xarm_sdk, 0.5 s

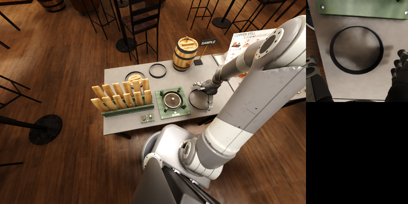R 528 14 63, 0 0 -100, 78 63 0, 152, tips 0 -117 158, 30 115 162, 0 116 162, -30 116 161. Base. Camera -6 185 797, 37 20 -91, 47 -88 0
arm.set_servo_cartesian([527.7, 14.0, 62.8, -179.9, -0.3, 128.8])
arm.set_gripper_position(850)
arm.move_thumb(0.0, -117.3, 158.2)
arm.move_index(30.3, 115.4, 161.9)
arm.move_middle(0.0, 115.5, 161.6)
arm.move_ring(-30.3, 116.0, 161.4)
base.move(0.0, 0.0, 0.0)

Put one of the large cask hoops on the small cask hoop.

arm.set_servo_cartesian([528.8, 12.2, 41.5, -181.0, 0.2, 128.5])
arm.move_thumb(0.0, -117.6, 157.9)
arm.move_index(30.3, 115.8, 161.7)
arm.move_middle(0.0, 116.1, 161.6)
arm.move_ring(-30.3, 116.1, 161.6)
base.move(-0.2, 0.0, 0.0)
